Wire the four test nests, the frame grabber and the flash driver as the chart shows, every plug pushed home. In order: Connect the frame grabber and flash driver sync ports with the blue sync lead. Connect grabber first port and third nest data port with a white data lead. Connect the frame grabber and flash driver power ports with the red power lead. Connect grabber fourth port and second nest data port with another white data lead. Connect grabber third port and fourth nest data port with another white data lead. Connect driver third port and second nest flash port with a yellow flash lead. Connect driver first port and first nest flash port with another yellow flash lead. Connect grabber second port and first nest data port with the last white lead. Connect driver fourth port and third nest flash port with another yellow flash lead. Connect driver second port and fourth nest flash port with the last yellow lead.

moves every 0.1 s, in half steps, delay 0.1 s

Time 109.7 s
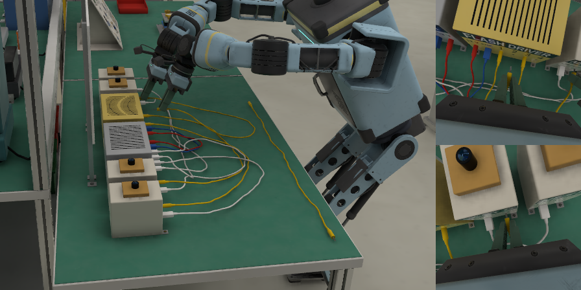C527 R447712740459591492480500598008e509646809 L466703700459591492481500598008e542639649

R496500500
hold
R494500501
R486500499
R477500497500502504500
R472500495
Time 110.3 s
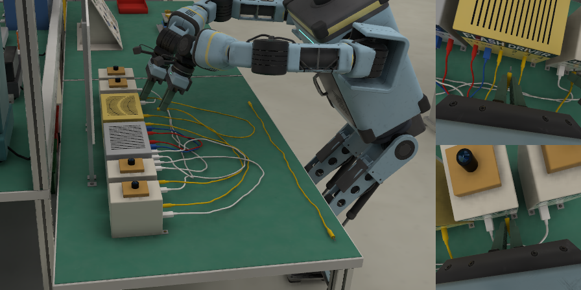C527 R446712740459591492480500598008e509647808 L466703700459591492481500598008e542639649

R469500495499500505500 L497502499
R473500497
hold
hold
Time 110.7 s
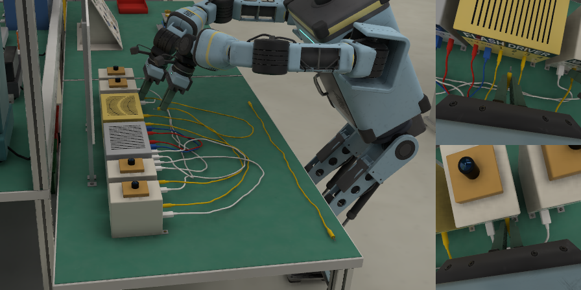C527 R444712739459591492480500598008e509647806 L466703700458591492481500598008e542639649

R488500500499500503500
R498500501500500500510e501492506
R503500501500500500509e500490504 Le502490503
hold
hold
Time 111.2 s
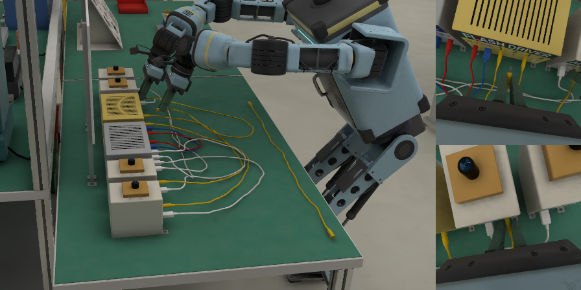C527 R444711739460591492480499598017e509646807 L465703699458591492481500598008e542638649

hold
hold
R500496500
R505482504 L499498503
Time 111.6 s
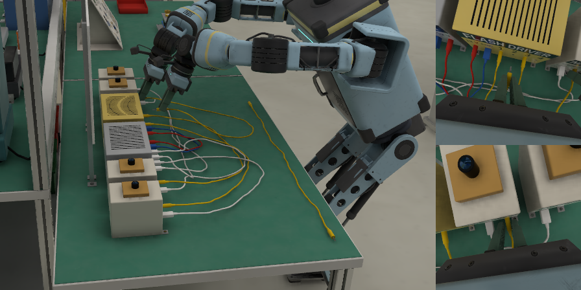C527 R445712739460591492480499598017e509646807 L466703700459591492481500598008e542638649

R512464509 L500500507
R522454529 L493502525
R531454549 L487504542
R538466566 L483504554
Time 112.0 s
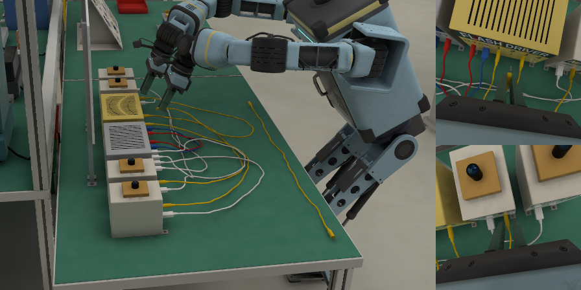C527 R448704744459591492480499598017e510640816 L465704703459591492481500598008e540639654

R541480571 L480506553
R538490561 L474520543
R532496544 L469534527
R519500524 L471538510
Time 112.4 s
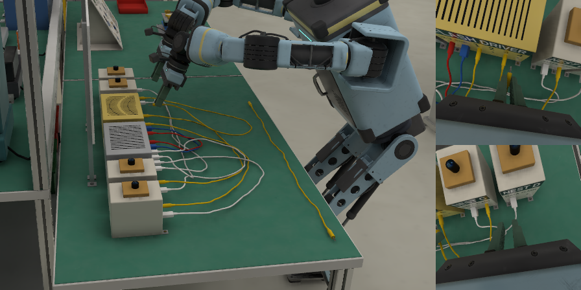C527 R456700757459591492480500598017e513637831 L460707713459591492481500598008e536643665

L479530500
L489516497
R502500499
hold
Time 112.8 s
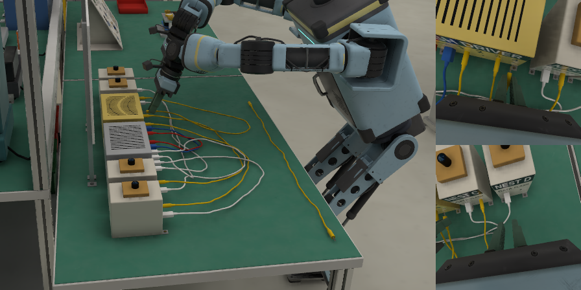C527 R458700759459591492480499598017e514637832 L456712714459591492481500598008e535646667

hold
L489500502
L480502502
L480502502
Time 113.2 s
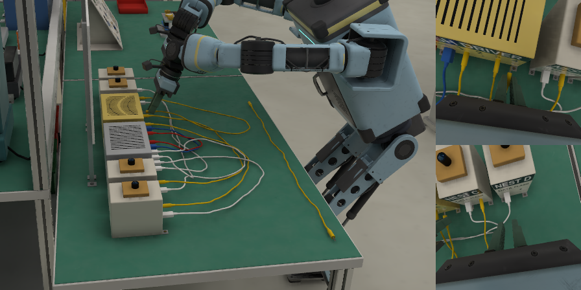C527 R458700759459591492480499598017e514637833 L455712714459591492481500598008e535647669

L484500500
R500500500
L496500500
hold
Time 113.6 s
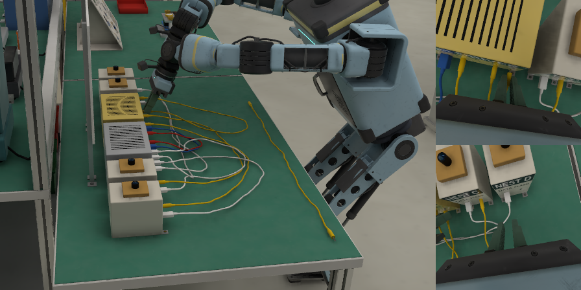C527 R458700759459591492480499598017e514637832 L452712714459591492480500598008e535647671

hold
L487498498499500503500
L477498497
L475498496500500504500
L472498495
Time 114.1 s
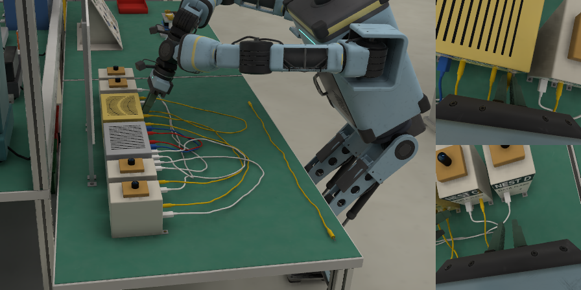C527 R458699759459591492480499598017e514637833 L450712713459591491480500598008e534648673

L475498496500502507500
hold
hold
L489498497500500504500
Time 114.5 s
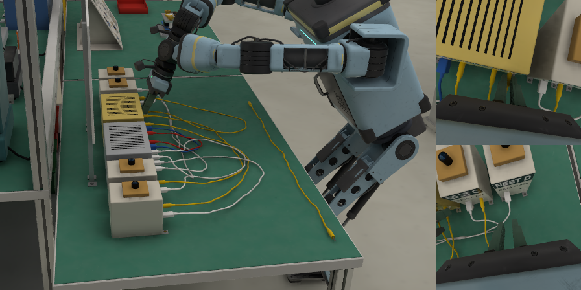C527 R459699759459591492480499598017e514637833 L450712713460591491480501598008e534649674

L500500500501500502510
L503500501500500500509
hold
hold
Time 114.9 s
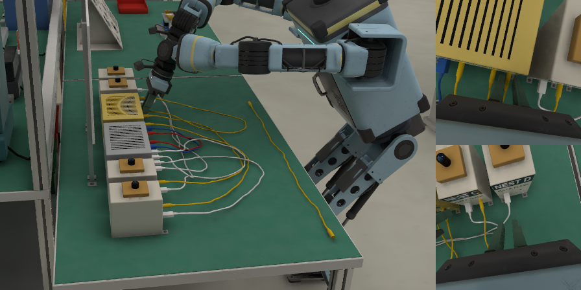C527 R458700759459591492480499598017e514637833 L450713714460591491480501598017e534648673

hold
hold
R502500499 L502496499
R512500500500504500500 L508476498500498500500
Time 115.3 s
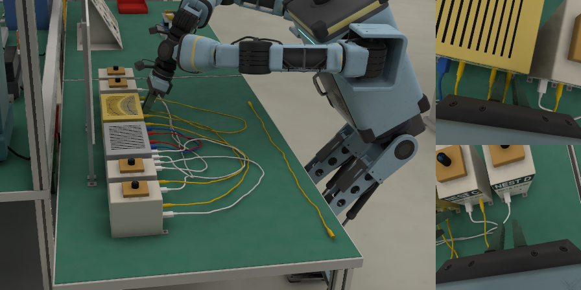C527 R458700759460591492480499598017e514637833 L451712713460591491480501598017e534648673

R521500500500510500505 L519456489500492500500
R534500499500516500500 L537450465500482500500
R545500497500520500500 L553454439501470502500
R550502499500522500500e502484496 L563468422501468502500
